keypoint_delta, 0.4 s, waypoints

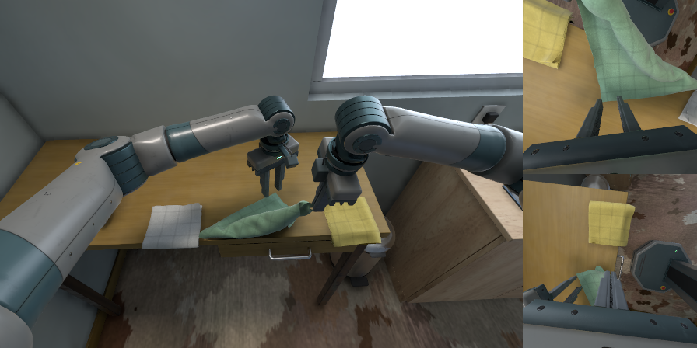R 134 504 341, -7 99 11, 5 11 -99, 2. L 30 598 462, 0 100 0, -83 0 -55, 34. Base. Head -3 49. Camera 1488, 0 75 66, 100 0 0

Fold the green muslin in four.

R499500500501500504501501495 L500506499501500501501500500
